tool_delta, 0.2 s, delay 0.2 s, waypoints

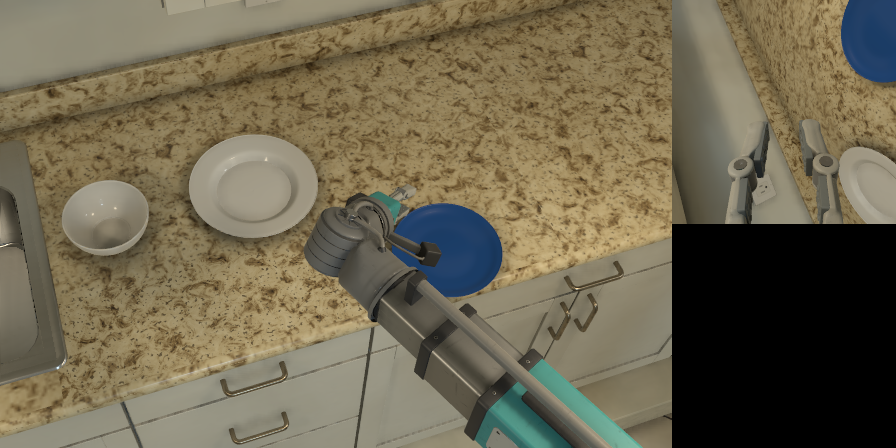R 133 1016 737, 51 50 70, -25 86 -44, 20. Camera 1334, 3 82 56, 100 -3 0

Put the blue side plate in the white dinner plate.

R518469514514508511500
